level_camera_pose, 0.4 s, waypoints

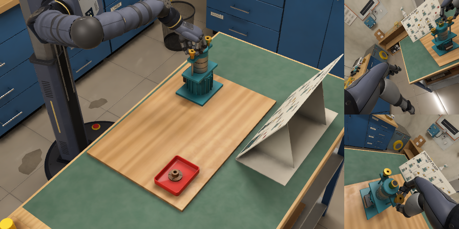R 40 1023 1370, -1 100 0, 100 1 -1, 20, tips 14 30 124, 24 65 126, 6 65 125, -10 40 64, -21 39 58. L 12 929 1803, 0 100 0, -89 0 45, 96, tips 15 12 123, 21 -106 124, 4 -106 125, -13 -107 122, -28 -104 102. Base. Camera 1261, -2 70 71, 100 3 0
R510756592499600500600501499020t500500500i500500500m500500500r500500500l500500500 L503732701500600500411500545096t500500500i500500500m500500500r500500500l500500500 B500500500

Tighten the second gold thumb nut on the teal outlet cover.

R510756593499600500562501422005t504516495i499490497m500492497r500500495l501500496
